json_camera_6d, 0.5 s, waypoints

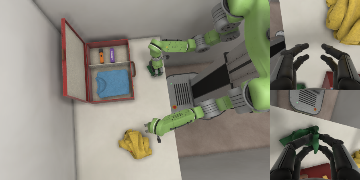R 158 -126 1245, 14 53 83, 33 77 -55, 5, tips 18 -10 146, 18 10 146, -18 11 146, -18 -8 145. L 120 236 1121, 1 20 98, -98 20 -3, 33, tips 18 25 147, 18 -25 147, -18 -25 147, -18 25 147. Base. Camera 1257, -1 -19 -98
{"right": {"position": [0.158, -0.126, 1.245], "rotation": [0.934, -0.350, 0.069, 0.329, 0.770, -0.547], "gripper": 0.005, "thumb": [0.018, -0.010, 0.146], "index": [0.018, 0.010, 0.146], "middle": [-0.018, 0.011, 0.146], "ring": [-0.018, -0.008, 0.145]}, "left": {"position": [0.120, 0.236, 1.121], "rotation": [0.199, 0.961, -0.192, -0.980, 0.196, -0.034], "gripper": 0.033, "thumb": [0.018, 0.025, 0.147], "index": [0.018, -0.025, 0.147], "middle": [-0.018, -0.025, 0.147], "ring": [-0.018, 0.025, 0.147]}, "base": [0.000, 0.000, 0.000]}

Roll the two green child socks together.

{"right": {"position": [0.152, -0.140, 1.254], "rotation": [0.907, -0.413, 0.081, 0.355, 0.649, -0.672], "gripper": 0.000, "thumb": [0.018, 0.005, 0.138], "index": [0.018, -0.012, 0.134], "middle": [-0.018, -0.012, 0.134], "ring": [-0.018, 0.012, 0.134]}, "left": {"position": [0.120, 0.236, 1.121], "rotation": [0.199, 0.961, -0.192, -0.980, 0.196, -0.033], "gripper": 0.034, "thumb": [0.018, 0.024, 0.147], "index": [0.018, -0.024, 0.147], "middle": [-0.018, -0.024, 0.147], "ring": [-0.018, 0.025, 0.147]}, "base": [0.000, 0.000, 0.000]}
